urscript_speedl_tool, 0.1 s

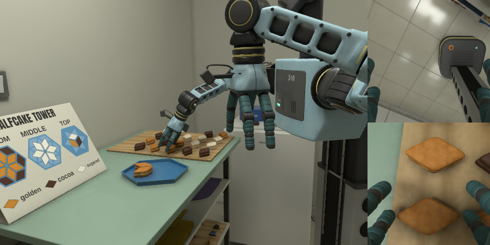R -88 371 1288, -46 88 13, 28 0 96, 79, tips 19 -48 131, 19 48 131, -19 48 131, -19 -48 131. L 120 148 566, 0 100 0, -12 0 99, 112, tips 19 66 131, 19 -66 131, -19 -66 131, -19 66 131. Base. Camera 419, -1 21 98, 100 4 0

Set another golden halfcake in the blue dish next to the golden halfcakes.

speedl(in_tool([0.000, 0.000, 0.000, 0.00, 0.00, 0.00]), a=5) # right
rq_move(94) # right
set_thumb([0.000, 0.000, 0.000]) # right
set_index([0.000, 0.000, 0.000]) # right
set_middle([0.000, 0.000, 0.000]) # right
set_ring([0.000, 0.000, 0.000]) # right
speedl(in_tool([0.000, 0.000, 0.000, 0.00, 0.00, 0.00]), a=5) # left
rq_move(0) # left
set_thumb([0.000, 0.000, 0.000]) # left
set_index([0.000, 0.000, 0.000]) # left
set_middle([0.000, 0.000, 0.000]) # left
set_ring([0.000, 0.000, 0.000]) # left
set_base([0.000, 0.000, 0.00])
